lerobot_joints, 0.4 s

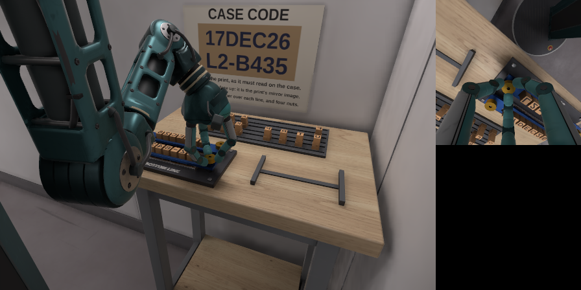R joints -56 -5 124 -48 -113 -107, 287 163 52, 5 -1 -100, -79 62 -5, 20, tips 0 -17 152, 15 9 152, -17 10 152. Torso joints 740. Base. Camera 114 -286 354, 34 80 -50, 92 -40 -1
{"j1.pos": -56.4, "j2.pos": -5.0, "j3.pos": 124.1, "j4.pos": -47.6, "j5.pos": -112.8, "j6.pos": -106.9, "grip.pos": 13, "thumb_x.pos": 0.0, "thumb_y.pos": -17.4, "thumb_z.pos": 152.3, "index_x.pos": 15.5, "index_y.pos": 8.9, "index_z.pos": 152.2, "middle_x.pos": -16.9, "middle_y.pos": 9.8, "middle_z.pos": 152.3, "t1.pos": 740.5, "forward.pos": 0.0, "left.pos": 0.0, "turn_left.pos": 0.0}

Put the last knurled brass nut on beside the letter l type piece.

{"j1.pos": -56.4, "j2.pos": -4.8, "j3.pos": 123.9, "j4.pos": -47.7, "j5.pos": -113.1, "j6.pos": -106.6, "grip.pos": 18, "thumb_x.pos": 0.0, "thumb_y.pos": -20.8, "thumb_z.pos": 152.5, "index_x.pos": 18.4, "index_y.pos": 10.5, "index_z.pos": 152.1, "middle_x.pos": -20.3, "middle_y.pos": 11.6, "middle_z.pos": 152.7, "t1.pos": 740.4, "forward.pos": 0.0, "left.pos": 0.0, "turn_left.pos": 0.0}
